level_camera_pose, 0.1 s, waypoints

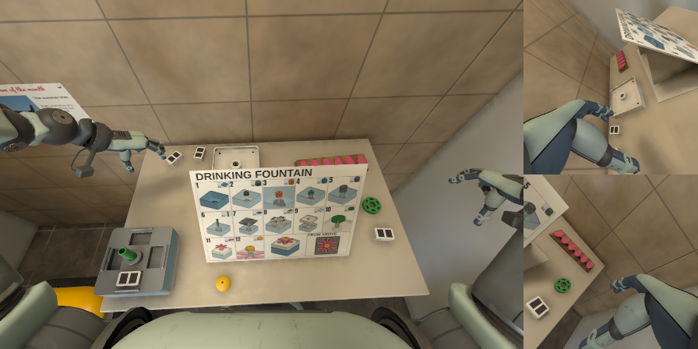R 445 441 217, 0 100 0, 0 0 100, 81, tips 13 -11 103, 20 89 104, 5 90 105, -8 34 56. L -308 488 352, 0 100 1, -83 0 -56, 72, tips 12 3 105, 20 -81 106, 5 -82 105, -8 -34 55. Base. Head 0 57. Camera 700, 0 84 54, 100 0 0
R611610304500600500500500600081t500500500i500500500m500500500r500500500 L423622338500600501417500444072t500500500i500500500m500500500r500500500 B500500500 E500500

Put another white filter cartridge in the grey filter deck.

L423622338500600501417501444072i500500499 B538482523 E499500
